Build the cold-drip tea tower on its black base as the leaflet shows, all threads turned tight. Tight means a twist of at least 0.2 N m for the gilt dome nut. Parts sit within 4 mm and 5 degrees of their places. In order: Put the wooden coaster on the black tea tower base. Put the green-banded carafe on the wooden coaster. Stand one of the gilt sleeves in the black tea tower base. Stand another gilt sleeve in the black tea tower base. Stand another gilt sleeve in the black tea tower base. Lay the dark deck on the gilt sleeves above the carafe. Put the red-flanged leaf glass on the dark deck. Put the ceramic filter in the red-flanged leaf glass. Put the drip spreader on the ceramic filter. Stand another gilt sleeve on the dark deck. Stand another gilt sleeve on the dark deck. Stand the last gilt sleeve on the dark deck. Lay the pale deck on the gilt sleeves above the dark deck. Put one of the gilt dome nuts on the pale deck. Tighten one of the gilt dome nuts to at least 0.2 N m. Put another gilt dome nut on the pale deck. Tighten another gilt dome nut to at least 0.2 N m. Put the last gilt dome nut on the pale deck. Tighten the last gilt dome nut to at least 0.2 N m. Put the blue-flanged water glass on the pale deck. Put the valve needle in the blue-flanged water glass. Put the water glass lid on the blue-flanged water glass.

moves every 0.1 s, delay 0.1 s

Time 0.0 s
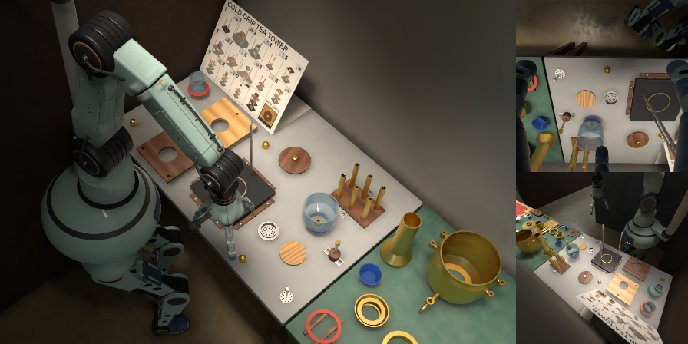C556 R481806415500600500480500598142t500418647i571541647m429541647e425689453

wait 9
Rt500501500i499500500m501500500
Rt500512500i490494500m510494500
hold
Rt500511499i491495499m509495499
Rt500507499i491495499m509495499
Rt500506500i490495500m510495500
Rt500505500i490494500m510494500
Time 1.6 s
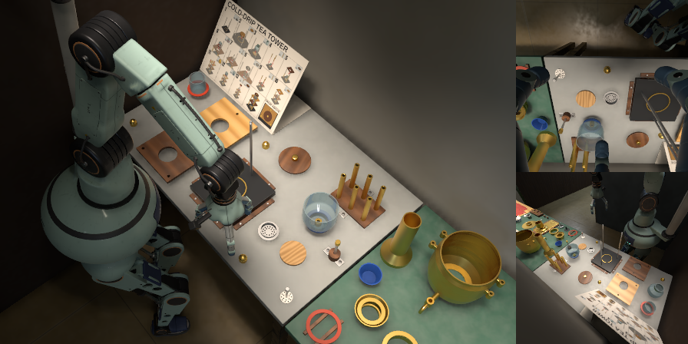C556 R481806415500600500480500598116t500433646i557533646m443533646e425689453

Rt500505500i495497500m505497500
Rt500507500i496497500m504497500
Rt500508500i497498500m503498500 B500499502
Rt500499500i496497500m504497500 B498496510
Rt500507501i484491499m516491499 B495492523
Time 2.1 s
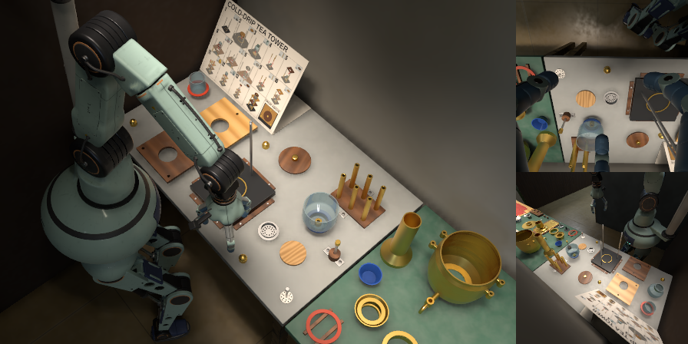C556 R481806415500600500480500598096t500443647i548528647m452528647e425689453

Rt500502500i499500500m501500500 B493487536
Rt500502500i500501500m500501500 B491482548
Rt500501499i507504500m493504500 B489479558
Rt500501500 B488476566
B487474571
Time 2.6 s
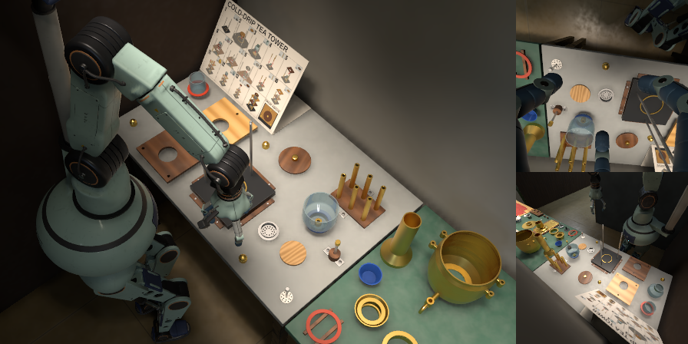C556 R485806418500600500463500593090t500445647i545526646m455526646e423689445

B487473573
B487472574
B487473572
B488476566
B489479558
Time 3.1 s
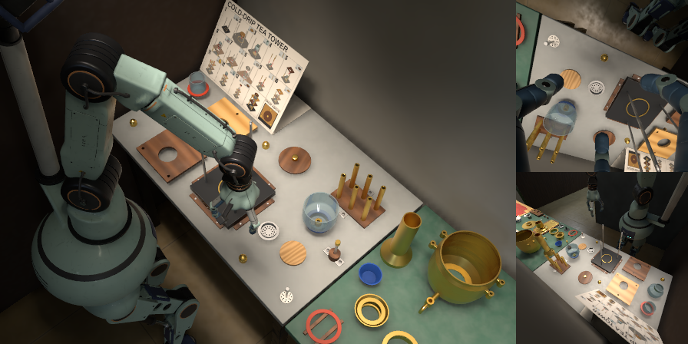C556 R491806425500600500439500579092t500446647i547527646m453527646e423689434

B491482549
B493486538
B495491524
B498496511
hold
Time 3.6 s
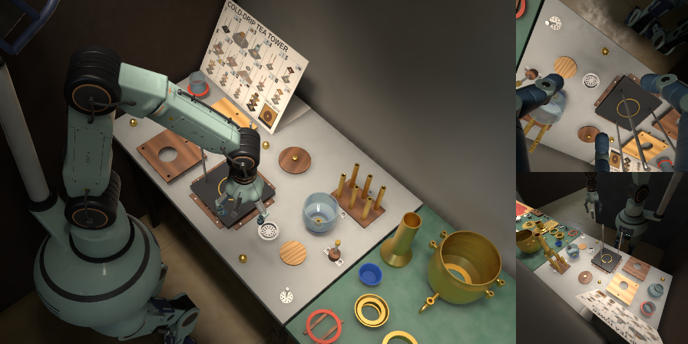C556 R493806429500600500428500570092t500446647i547527646m453527646e424689429

hold
hold
hold
hold
hold
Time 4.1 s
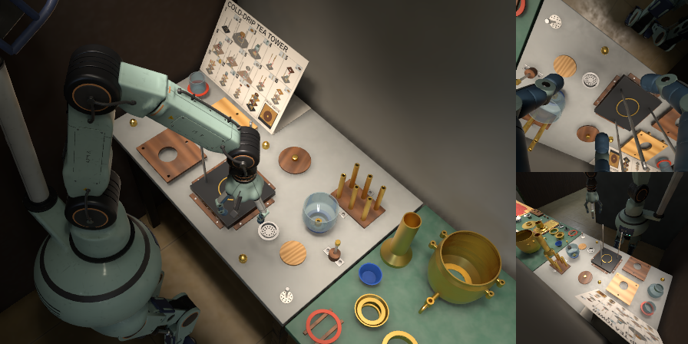C556 R493806429500600500428500570092t500446647i547527646m453527646e424689429

R506512501
R514526502
R521538502
R525546503500499500500
R527551504
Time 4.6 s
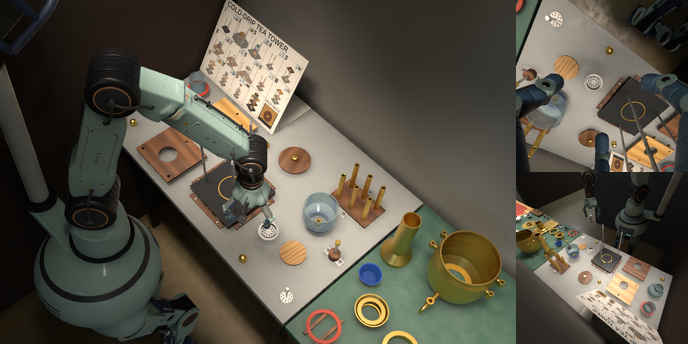C556 R499818430499600500428500569092t500446647i547527646m453527646e442695430

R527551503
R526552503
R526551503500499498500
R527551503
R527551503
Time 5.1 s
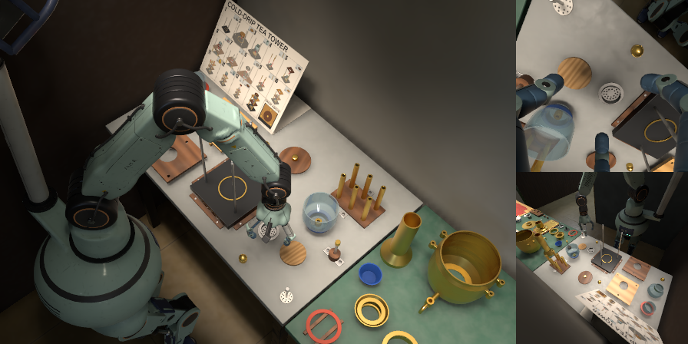C556 R514847431499600500427500568092t500446647i547527646m453527646e469714432

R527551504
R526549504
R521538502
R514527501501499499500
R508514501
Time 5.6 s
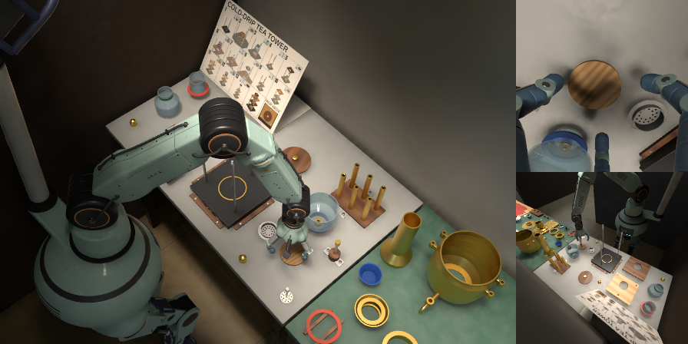C556 R527871433499600500427500568092t500446647i547527646m453527646e484735434

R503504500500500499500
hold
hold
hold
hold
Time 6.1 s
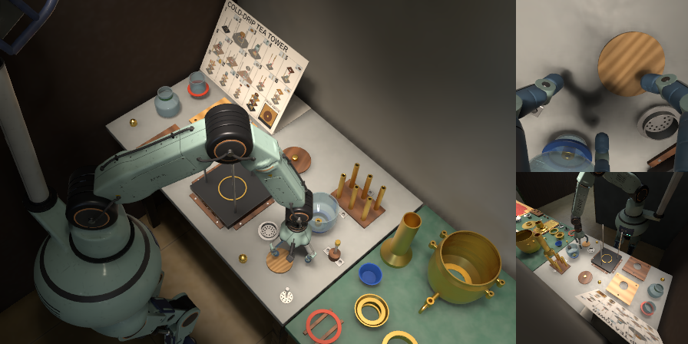C556 R528873433500600500426500568092t500446647i547527646m453527646e485736434

hold
R487497493500505500500
R474495485500511500500
R470498483500512500500
R473502485500511500500
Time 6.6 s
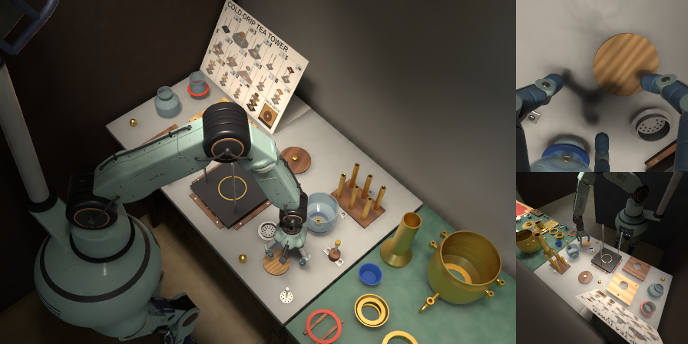C556 R521872429500600500434500575092t500446647i547527646m453527646e482731431

R484503491
R495501497500502501500
hold
hold
R501510500
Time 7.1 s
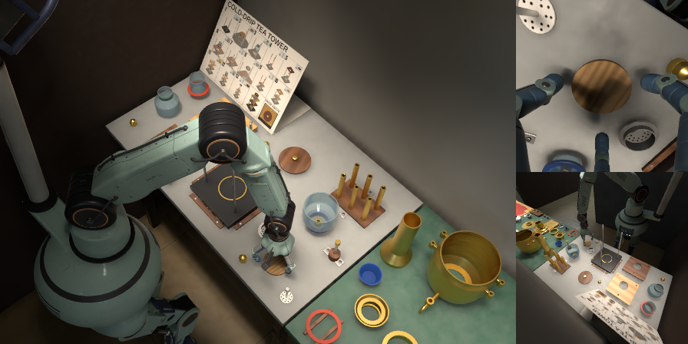C556 R515873426500600500440500580092t500446647i547527646m453527646e482730430

R501520501
R500520501
R500514500
R500508500
hold
